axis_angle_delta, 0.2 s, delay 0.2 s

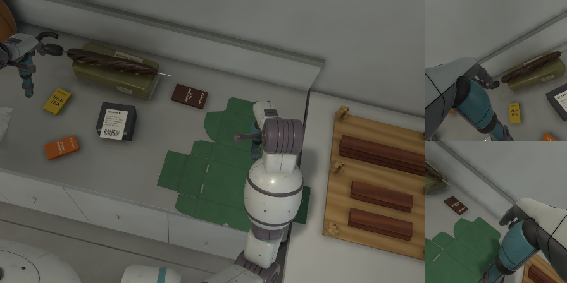R 559 -414 324, 0 0 -100, 100 -1 0, 85, tips 21 -14 152, 22 129 153, 9 55 94. L 668 238 351, 0 0 -100, -100 0 0, 85, tips 22 14 152, 22 -129 153, 8 -54 93. Base. Camera 31 -229 1342, 43 -5 -90, 7 -99 9

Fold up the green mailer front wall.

right position: -0.1 0.4 -1.9; rotation: 0.11 0.14 0.98 6.1; gripper: 7.7; thumb: 0.0 0.5 0.1; index: 0.0 -1.2 0.2; middle: 0.0 0.0 -0.1
left position: -1.3 -2.9 -1.3; rotation: 0.03 -0.24 -0.97 1.0; gripper: 7.7; thumb: 0.0 -0.5 0.1; index: 0.0 1.2 0.2; middle: 0.0 0.0 0.0
base: 0.0 0.0 0.0
